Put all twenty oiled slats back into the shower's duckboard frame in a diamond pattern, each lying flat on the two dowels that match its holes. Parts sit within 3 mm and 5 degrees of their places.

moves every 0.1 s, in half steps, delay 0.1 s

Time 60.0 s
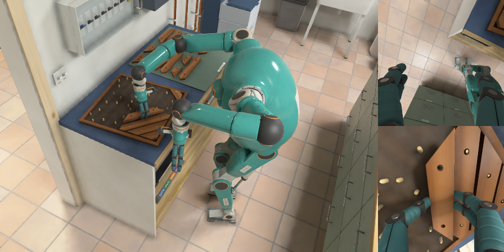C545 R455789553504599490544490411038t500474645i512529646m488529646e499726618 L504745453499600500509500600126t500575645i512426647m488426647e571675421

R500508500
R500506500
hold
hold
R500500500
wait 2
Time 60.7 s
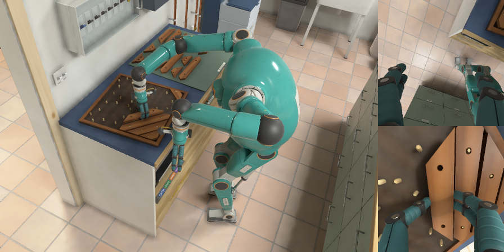C545 R455791553504599490544490411038t500473645i512529646m488529646e499727618 L505745453499600500509500600126t500575645i512426647m488426647e571675421

hold
Rt500513496i500490498m500490498
Rt500503500i500498500m500498500
Rt500499500i500501500m500501500
Rt500498500i500503500m500503500
Rt500497500i500504500m500504500
hold
Rt500498500
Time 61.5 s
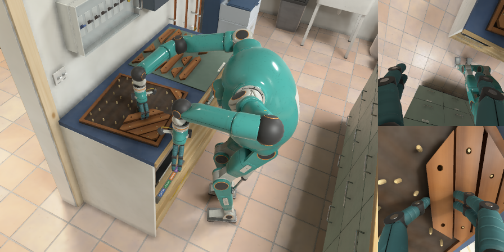C545 R455791553504599490544490411045t500470645i512532646m488532646e499727618 L504745453499600500509500600126t500575645i512426647m488426647e571675421

Rt500497500i500499500m500501500
R501494502t500497500i500499500
R503476509i500500501
R512462526500504500500
R531468561500520500500i500501500
R549484593502534499500
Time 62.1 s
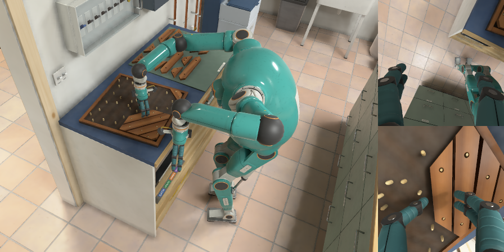C545 R457785557503599490541490410049t500467645i512533647m488533646e500724627 L504745453499600500509500600126t500575645i512426647m488426647e571675421

R556494611502542499500
R560498614502546499500e552490623
R562500616502548499500
R562500616501548497500
R560502616501546497500
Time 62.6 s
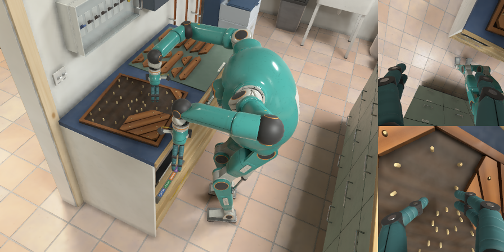C545 R472784587499600491502491400050t500466645i512533647m488533646e515722659 L504745453499600501509500600126t500575645i512426647m488426647e571674421

R558500617501546497500
R560500616503546497500
R560500614504546499500e596460575
R559500613504546499500e602452567
R560500614501548497500e606448555
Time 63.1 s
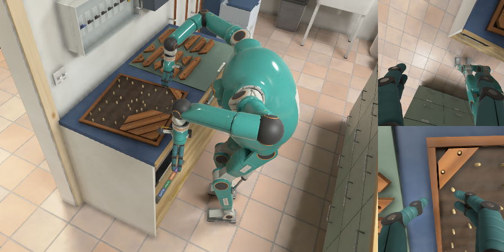C545 R488784618496600494460493409050t500466645i512533647m488533646e540714681 L504745453499600501509500600126t500575645i512426647m488426647e571674421

R560500614501546497500
R560498614501546497500
R558498615501546497500
R560500614501546497500
R560500614502546499500
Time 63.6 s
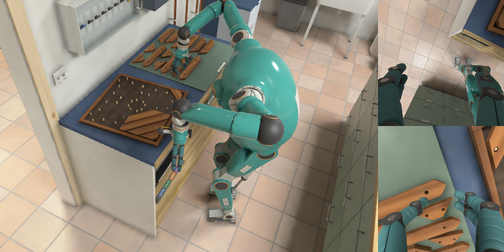C545 R504784649495600496425494434050t500466645i512533647m488533646e569697688 L505745453499600500509500600126t500575645i512426647m488426647e571675421

R558500615502546499500
R558500615501546497500
R557500613501546497500
R560500614501546497500
R560500614501546497500e536474487
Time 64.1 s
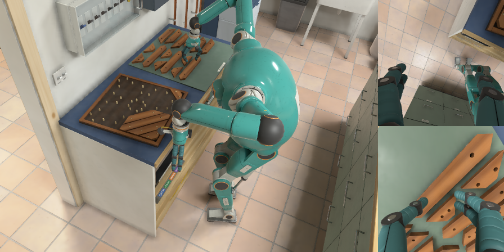C545 R520784680496600499404496472050t500466645i512533647m488533646e585682684 L504745453499600500509500600126t500575645i512426647m488426647e571675421

R558498615501546497500
R558498615501546497500
R560502616501548497500
R559504613501546497500
R555508608502544499500
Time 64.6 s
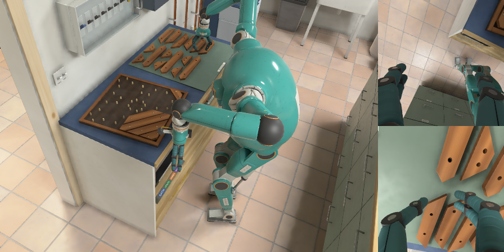C545 R536784711498600500401498516050t500466645i512533647m488533646e589680682 L504745453499600500509500600126t500575645i512426647m488426647e571674420

R548516593502538499500
R533528567499528498500
R519530540499518498500
R508520516502508499500
R503506503
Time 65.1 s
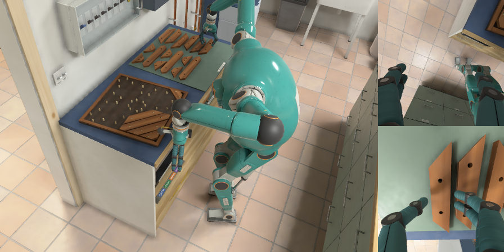C545 R546790730499600500409499542050t500466645i512533647m488533646e585685685 L504745453499600500509500600126t500575645i512426647m488426647e571674421

hold
hold
R505502496
R508504493501502502500
R509510495
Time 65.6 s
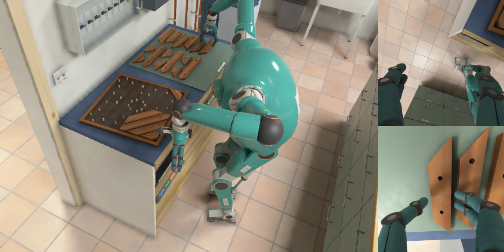C545 R547790729499600501409498542050t500466645i512533647m488533646e586684685 L504745453499600500509500600126t500575645i512426647m488426647e571674421

R504516499
R500516500
R500512500
R502510499
R504512499i500499500
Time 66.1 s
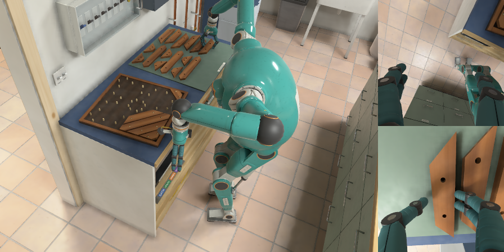C545 R547793729498600501409498542050t500466645i512534647m488533646e585686686 L504745453499600500509500600126t500575645i512426647m488426647e571674420

hold
R502502499
hold
hold
Rt500504500i500496500m500496500
R500502500t500505500i500490500m500490500
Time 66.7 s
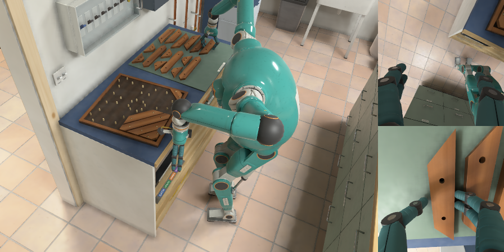C545 R548795729498600501409498542050t500466645i512533646m488533646e585686686 L504745453499600500509500600126t500575645i512426647m488426647e571674420

Rt500505500i500494500m500490500
Rt500505500i500495500m500495500
Rt500505499i500498499m500499499
Rt500512497i500493498m500494498
Rt500519494i500487496m500487496
Rt500520493i500485496m500485496
Rt500520493i500484496m500485496
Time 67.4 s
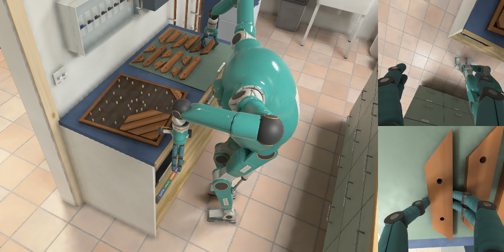C545 R548795729498600501409498542039t500472645i512527646m488528646e585686686 L504745453499600500509500600126t500575645i512426647m488426647e571674420

Rt500519494
Rm500484496
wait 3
R500496500
R499474496
R493450488500498500500
R478446453499492498500
R462456414499484498500
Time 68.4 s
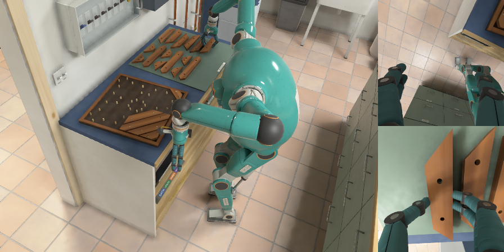C545 R547788727498600501409498541038t500472645i512527646m488528646e588681683 L504745453499600500509500600126t500575645i512426647m488426647e571674421

R451476390499478498500
R447492381497476499500
R446500377497476497500e496502501
R446500377499476496500
R444500378499476498500
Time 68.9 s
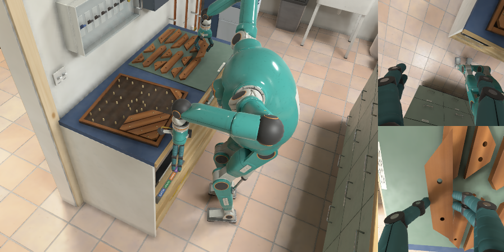C545 R533784696500600500402500522038t500472645i512527646m488528646e589678682 L504745453500600500509500600126t500575645i512426647m488426647e571674421

R446500377497478499500
R446500377497478499500
R446500377499476498500
R444502378499476498500
R444502378497476499500
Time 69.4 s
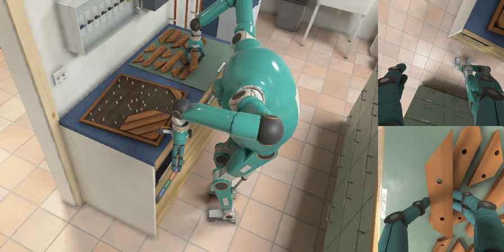C545 R519784663502600501400502500038t500472645i512527646m488528646e576690687 L505745453499600500509500600126t500575645i512426647m488426647e571674421

R446500377497476499500
R446500377499478498500e392590496
R446500377499478498500e378584477
R444500378499476498500e374578459
R446500377499476498500e374570442
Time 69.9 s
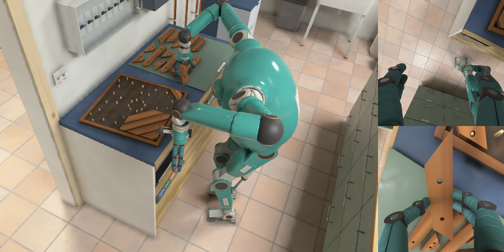C545 R504784630504600500402504478038t500472645i512527646m488528646e547714684 L505745453500600500509500600126t500575645i512426647m488426647e571675421

R446502379502476499500e379560428
R448506383501478497500e388550418
R451508390499480498500e405538416
R465520417500484500500e434530431
R478524446500488500500
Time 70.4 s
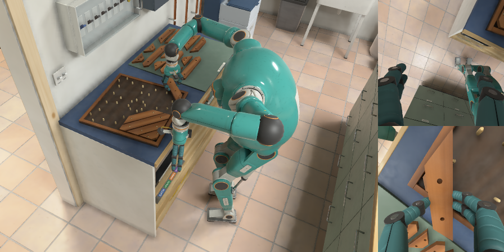C545 R490785599506600502409506459038t500472645i512527646m488528646e519726664 L504745453500600500509500600126t500575645i512426647m488426647e571675421

R488516474498494501500
hold
hold
hold
R500502500
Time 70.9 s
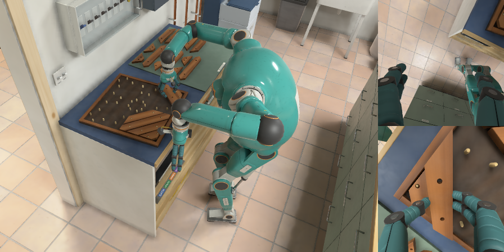C545 R488788594505600502411506456038t500472645i512527646m488528646e517728661 L504745453499600500509500600126t500575645i512426647m488426647e571675421

R501504497503502501500
R503508497
R501510497501502502500
R501510497
R500508500
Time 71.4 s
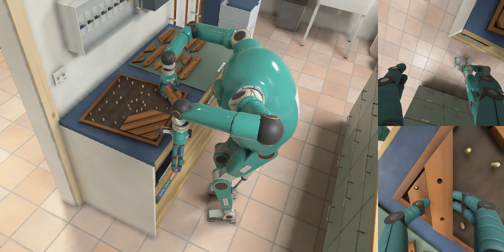C545 R488790594504600503410505457038t500472645i512527646m488528646e517729660 L504745453499600500509500600126t500575645i512426647m488426647e571675421

R500506500
hold
hold
R500500500
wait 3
Rt500513497i500490498m500490498
Rt500503500i500497500m500498500
Rt500499500i500501500m500501500
Rt500498500i500502500m500502500
Rt500497500i500503500m500503500
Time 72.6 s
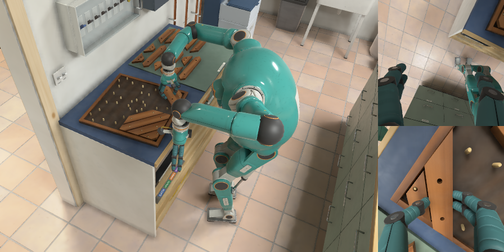C545 R488790594504600503410505457041t500471645i512529647m488529647e517729660 L504745453499600500509500600126t500575645i512426647m488426647e571675421

Rt500497500i500503500m500503500
Rt500497500
Rt500497500
hold
hold
R501494502t500500499
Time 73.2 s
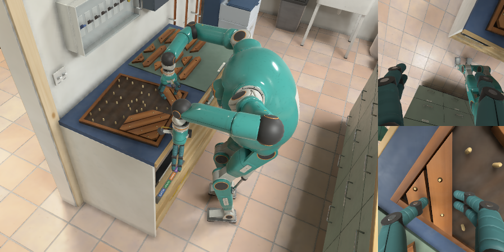C545 R488790594504600503410505457049t500467645i512532647m488532647e517729660 L504745453499600500509500600126t500575645i512426647m488426647e571675421

R503476509t500501500
R510462526500504500500t500501500
R524468564500520500500t500499501i500501500
R539484599501534502500
R548494619499542503500
